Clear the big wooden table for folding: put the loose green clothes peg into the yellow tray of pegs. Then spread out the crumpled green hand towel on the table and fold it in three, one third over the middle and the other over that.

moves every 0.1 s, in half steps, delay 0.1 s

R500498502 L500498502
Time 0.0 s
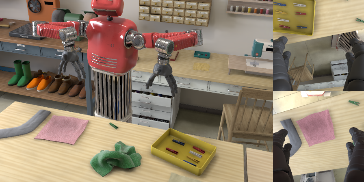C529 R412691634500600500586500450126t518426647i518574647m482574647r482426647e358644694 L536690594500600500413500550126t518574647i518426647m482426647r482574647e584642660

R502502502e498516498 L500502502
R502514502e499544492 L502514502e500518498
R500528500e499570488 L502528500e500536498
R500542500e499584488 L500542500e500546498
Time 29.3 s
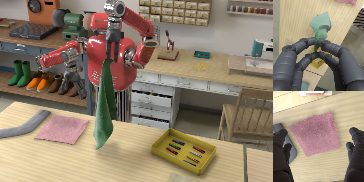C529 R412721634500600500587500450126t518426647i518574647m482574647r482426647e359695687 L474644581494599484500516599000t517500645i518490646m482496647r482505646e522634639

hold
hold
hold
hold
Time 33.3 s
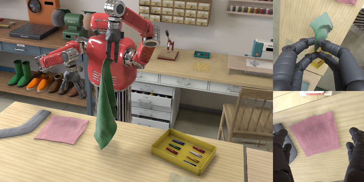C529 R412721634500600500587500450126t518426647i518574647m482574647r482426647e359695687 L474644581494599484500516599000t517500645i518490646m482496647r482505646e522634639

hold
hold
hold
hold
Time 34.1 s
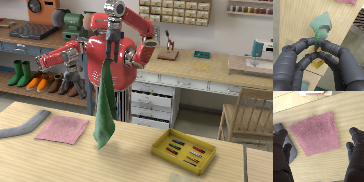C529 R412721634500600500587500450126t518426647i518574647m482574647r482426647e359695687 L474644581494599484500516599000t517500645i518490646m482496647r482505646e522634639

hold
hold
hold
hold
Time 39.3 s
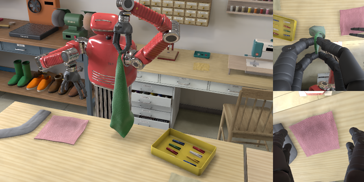C529 R412721634500600500587500450126t518426647i518574647m482574647r482426647e359695687 L484646613493597477406502535000t520500645i518490646m482496647r482505646e551632656

L510498533501466506500e514488534
L509498529501470506500e512488534
L505498523500478504500
L506498515500486502500
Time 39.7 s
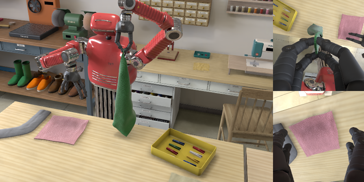C529 R412721634500600500587500450126t518426647i518574647m482574647r482426647e359695687 L486646620493597476401496511000t520500645i518490646m482496647r482505646e555631662

L503498508500492502500
L502496504
hold
hold
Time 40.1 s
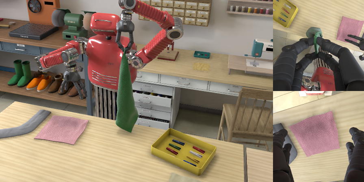C529 R412721634500600500587500450126t518426647i518574647m482574647r482426647e359695687 L486646622494597475400495504000t520500645i518490646m482496647r482505646e556630663

hold
hold
hold
hold
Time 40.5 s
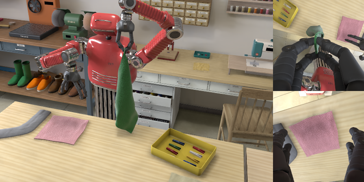C529 R412721634500600500587500450126t518426647i518574647m482574647r482426647e359695687 L486646622494597475400495505000t520500645i518490646m482496647r482505646e556630663

hold
hold
hold
hold
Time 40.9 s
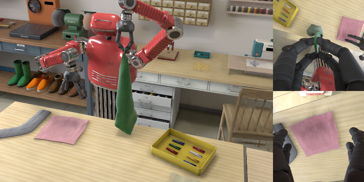C529 R412721634500600500587500450126t518426647i518574647m482574647r482426647e359695687 L486646622494597475400495505000t520500645i518490646m482496647r482505646e556630663

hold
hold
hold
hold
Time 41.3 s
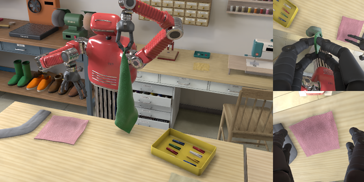C529 R412721634500600500587500450126t518426647i518574647m482574647r482426647e359695687 L486646622494597475400495505000t520500645i518490646m482496647r482505646e556630663

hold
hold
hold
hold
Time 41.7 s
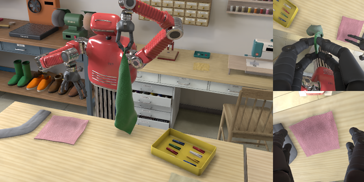C529 R412721634500600500587500450126t518426647i518574647m482574647r482426647e359695687 L486646622494597475400495505000t520500645i518490646m482496647r482505646e556630663

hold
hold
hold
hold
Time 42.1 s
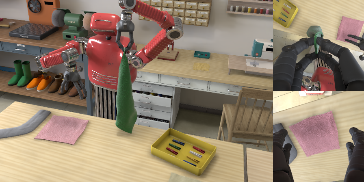C529 R412721634500600500587500450126t518426647i518574647m482574647r482426647e359695687 L486646622494597475400495505000t520500645i518490646m482496647r482505646e556630663

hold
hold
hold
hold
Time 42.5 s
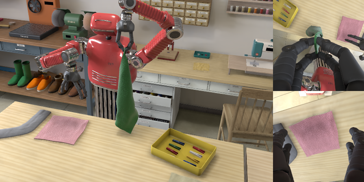C529 R412721634500600500587500450126t518426647i518574647m482574647r482426647e359695687 L486646622494597475400495505000t520500645i518490646m482496647r482505646e556630663

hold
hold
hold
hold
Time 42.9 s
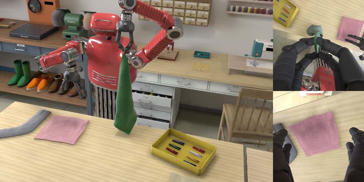C529 R412721634500600500587500450126t518426647i518574647m482574647r482426647e359695687 L486646622494597475400495505000t520500645i518490646m482496647r482505646e556630663

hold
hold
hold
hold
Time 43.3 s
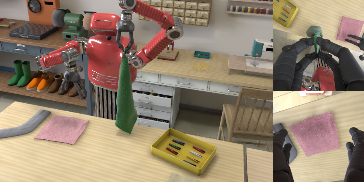C529 R412721634500600500587500450126t518426647i518574647m482574647r482426647e359695687 L486646622494597475400495505000t520500645i518490646m482496647r482505646e556630663

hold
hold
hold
L497512494
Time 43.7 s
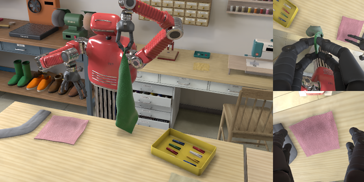C529 R412721634500600500587500450126t518426647i518574647m482574647r482426647e359695687 L486646622494597475400495505000t520500645i518490646m482496647r482505646e556630663

L494528483500498502500
L488540466
L483542452502500502500
L479536441
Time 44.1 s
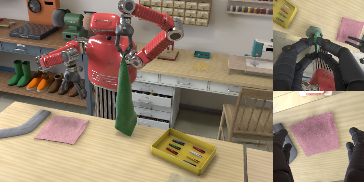C529 R412721634500600500587500450126t518426647i518574647m482574647r482426647e359695687 L485652618493597475400494504000t520500645i518490646m482496647r482505646e556632661

L477530435
L479526435e476506465
L479526435e474508465
L479532437498502500500e475508469
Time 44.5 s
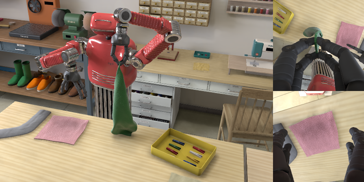C529 R412721634500600500587500450126t518426647i518574647m482574647r482426647e359695687 L479660603493597476400494504000t520500645i518490646m482496647r482505646e550633652

L479538441e477510471
L482542446498504500500
L484548448498506500500
L484550450498506500500
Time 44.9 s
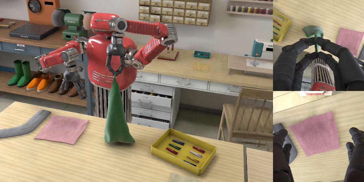C529 R412721634500600500587500450126t518426647i518574647m482574647r482426647e359695687 L475668591493597476400494506000t520500645i518490646m482496647r482505646e546635648

L484550450498504500500
L483548452498504500500
L484550450498506500500
L484550450498506498500
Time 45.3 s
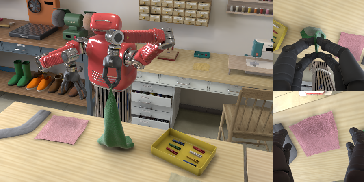C529 R412721634500600500587500450126t518426647i518574647m482574647r482426647e359695687 L471680580493597476401495510000t520500645i518490646m482496647r482505646e541638642

L484550450498506498500
L483550452498506500500
L484550450498506500500
L486546450498510498500
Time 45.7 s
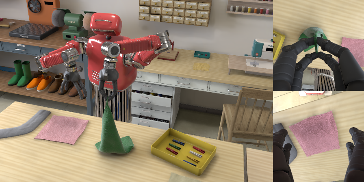C529 R412721634500600500587500450126t518426647i518574647m482574647r482426647e359695687 L467693567492597475401496515000t519500645i518490646m482496647r482505646e533643634

L487544452496514496500
L489542456494522495500
L491538459493530493500
L491536459493534491500
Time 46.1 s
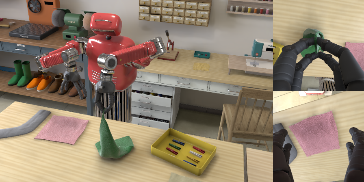C529 R412721634500600500587500450126t518426647i518574647m482574647r482426647e359695687 L464702558493596475403499526000t519500645i518490646m482496647r482505646e528647629

L491536459493534491500
L491538459491536491500
L491536457491536491500
L493534459493534491500
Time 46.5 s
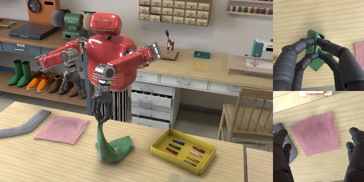C529 R412721634500600500587500450126t518426647i518574647m482574647r482426647e359695687 L461711548492596472413508549000t518500645i518490646m482496647r482505646e523653625

L491536459493534491500
L491538459491534491500
L492534461491534491500
L494526467493528493500
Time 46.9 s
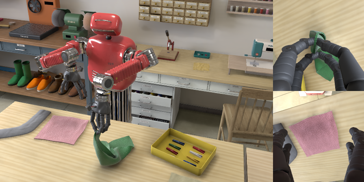C529 R412721634500600500587500450126t518426647i518574647m482574647r482426647e359695687 L459719539491595469429516569000t517500645i518490646m482496647r482505646e517660621

L497518477496518496500
L497508490498510498500
L500500498498504500500
hold
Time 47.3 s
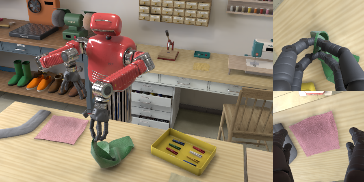C529 R412721634500600500587500450126t518426647i518574647m482574647r482426647e359695687 L458725533490594468441521578000t517500645i518490646m482496647r482505646e513665618

hold
hold
hold
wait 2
R515506494494494499500t500503500i500497500m500497500r500503500e500492500
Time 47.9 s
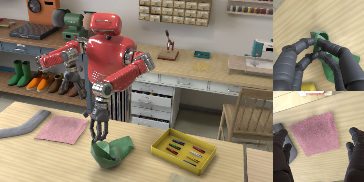C529 R412721634500600500587500450126t518426647i518574647m482574647r482426647e359695687 L458724533490594467441521578000t517500645i518490646m482496647r482505646e513665619

R528516485490488499500t500506500i500494500m500494500r500506500e502484498
R543526475484482498500t500509500i500491500m500491500r500509500e504480498
R556536466478476495500t500510500i500490500m500490500r500510500e513492493
R563540463476474495500t500509500i500490500m500490500r500510500e517512490
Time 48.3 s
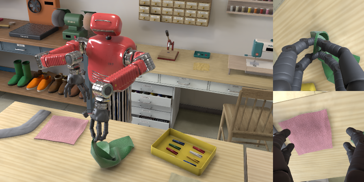C529 R419726629501600491591495459115t518434647i518565647m482565647r482435647e359692686 L458724533490594467441521578000t517500645i518490646m482496647r482505646e513665619

R565544463476474495500t500507500i500490500m500490500r500510500
R565544461474472497500t500505500i500489500m500489500r500511500
R565542459474472497500t500505500i500489500m500489500r500511500
R565544461474472495500t500506500i500489500m500489500r500511500e527546489
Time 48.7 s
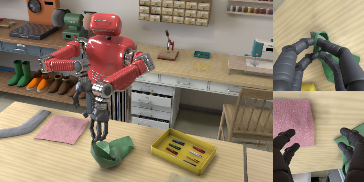C529 R433736620507596475597488480092t518444647i518552647m482552647r482448647e364696684 L458725533490594467441521578000t517500645i518490646m482496647r482505646e513665619

R565542461474472495500t500508500i500489500m500489500r500511500e527548491
R563542461474474495500t500508500i500489500m500489500r500511500
R558540464476476497500t500508500i500489500m500489500r500511500
R545530473482480498500t500509500i500489500m500489500r500511500
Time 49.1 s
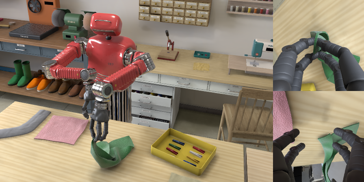C529 R447745610516590460599483503070t518453647i518539647m482539647r482461647e370705681 L458725533490594467441521578000t517500645i518490646m482496647r482505646e513665619

R530520481488486499500t500509500i500495500m500495500r500505500
R517508490492492497500t500509500i500494500m500494500r500506500 L500496502
Rt500509500
Rt500505500
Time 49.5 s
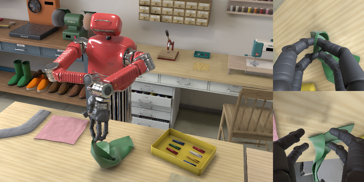C529 R452749606521587455598483513050t518465647i518530647m482530647r482470647e374709680 L458724533490594467441521578000t517500645i518490646m482496647r482505646e513665619

Rt500506499
R500498502i500494498m500494498r500506498
Rt500503500i500500499m500500499r500500499
Ri500501500m500501500r500499500
R502496504
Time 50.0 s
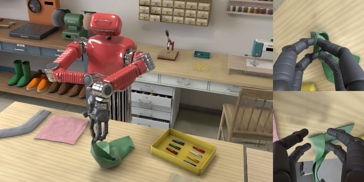C529 R452749607521587455598483513038t518472646i518525646m482525646r482475646e374709681 L458724533490594467441521578000t517500645i518490646m482496647r482505646e513665619

hold
hold
hold
R503500492498496502500t500502500i500498500m500498500r500502500
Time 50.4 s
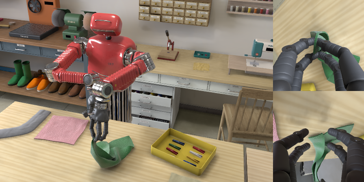C529 R452749607521587455598483513040t518472647i518528647m482528647r482472647e374709681 L458724533490594467441521578000t517500645i518490646m482496647r482505646e513665619

R506504481494490503500t500506498i500492498m500492498r500508498
R512508469490484503500t500502500i500498500m500498500r500502500
R515510461487478505500t500499500i500501500m500501500
R517512454485472506500i500503501m500503501r500497501
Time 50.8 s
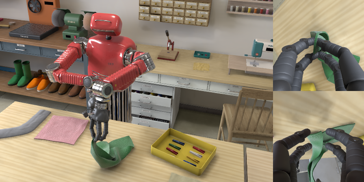C529 R454751600524584452596486525033t518475646i518524646m482524646r482476646e376710680 L458724533490594467441521578000t517500645i518490646m482496647r482505646e513665619

R520514450483470506500
R518516448481470506500
R518514448481472506500
R518514450483472506500
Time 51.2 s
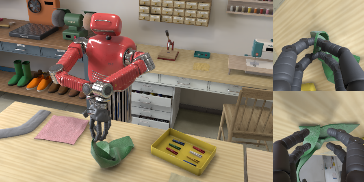C529 R458754590531580448589494544036t518474646i518526647m482526647r482474647e381712679 L458724533490594467441521578000t517500645i518490646m482496647r482505646e513665619

R517516454483472506500
R514520463487480505500
R509524473492486503500
R508524487
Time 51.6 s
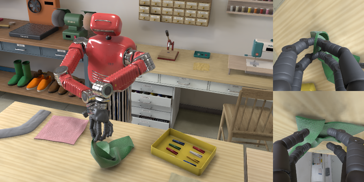C529 R461759580537576447580503559036t518474646i518526647m482526647r482474647e389714677 L458724533490594467441521578000t517500645i518490646m482496647r482505646e513665619

R507524493498498500500
R504520496498500500500
R502520498
R502512500
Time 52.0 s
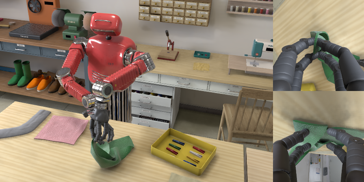C529 R462764579538575446579504561036t518474646i518526647m482526647r482474647e392717677 L458724533490594467441521578000t517500645i518490646m482496647r482505646e513665619

hold
hold
Rt501499501
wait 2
Rt500501501i500497500m500497500r500503500
Rt500504501i500495500m500495500r500505500
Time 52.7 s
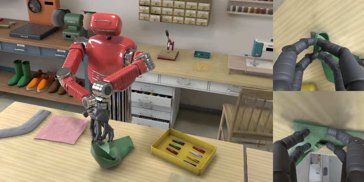C529 R462765578537575446579505561036t518474646i518526647m482526647r482474647e393717677 L458724533490594467441521578000t517500645i518490646m482496647r482505646e513665619

Ri500495500m500495500r500505500
Rt500505500i500495500m500495500r500505500
Rt501501500i500495500m500495500r500505500
Ri500494500m500495500r500505500
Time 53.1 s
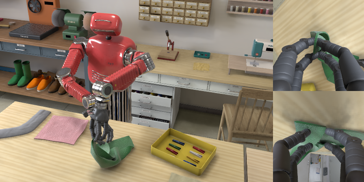C529 R462765578537575446579505561029t518477647i518521647m482520647r482480647e393717677 L458724533490594467441521578000t517500645i518490646m482496647r482505646e513665619

Ri500494500m500495500r500505500
Ri500493499m500495500r500505500
Ri500493499m500495500r500505500
Ri500493499m500495500r500505500
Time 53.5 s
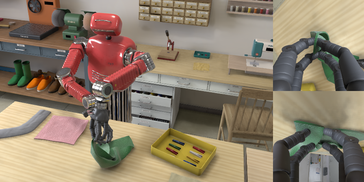C529 R462765578537575446579505561025t518476647i518517647m482514647r482486647e393717677 L458724533490594467441521578000t517500645i518490646m482496647r482505646e513665619

Ri500494500m500495500r500505500
Ri500494500m500495500r500505500
Ri500493499m500495500r500505500
Ri500492499m500495500r500505500
